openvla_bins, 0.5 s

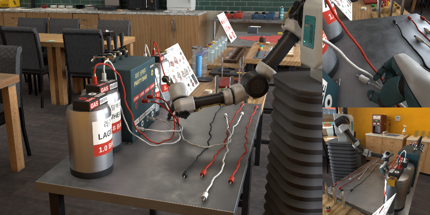R 53 40 1865, -43 66 62, 72 -16 68, 11, tips 15 28 124, 16 65 125, 6 44 74, -10 40 66, -21 39 60. Base. Camera 630, 0 -95 -30

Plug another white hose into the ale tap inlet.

111 125 138 115 149 140 31 128 128 128 128 128 128 128 128 128 128 128 128 128 128 128 128 128 128
